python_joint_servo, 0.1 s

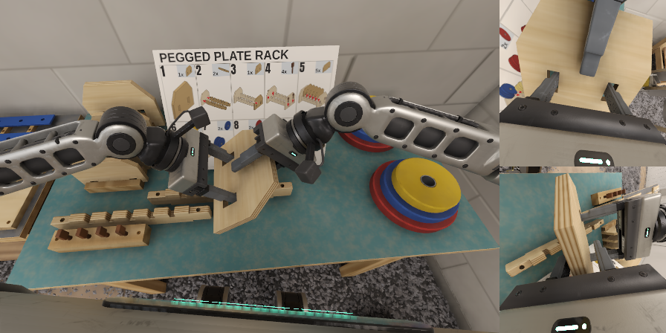R joints 59 37 -76 114 88 -55 -122, 346 27 161, -11 70 -71, -10 70 71, 41. L joints 41 55 -64 127 75 -50 -22, 340 60 138, 11 -70 -71, -99 -15 0, 81. Torso joints 403. Base. Head 4 56. Camera 111 5 524, 56 4 -83, 7 -100 0
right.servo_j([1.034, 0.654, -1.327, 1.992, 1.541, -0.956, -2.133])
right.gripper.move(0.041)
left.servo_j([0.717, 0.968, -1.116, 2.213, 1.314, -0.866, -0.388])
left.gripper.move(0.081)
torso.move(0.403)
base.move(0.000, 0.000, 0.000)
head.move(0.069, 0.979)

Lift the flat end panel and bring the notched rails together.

right.servo_j([1.037, 0.652, -1.329, 1.994, 1.537, -0.959, -2.126])
right.gripper.move(0.001)
left.servo_j([0.717, 0.970, -1.115, 2.213, 1.315, -0.864, -0.389])
left.gripper.move(0.071)
head.move(0.069, 0.977)
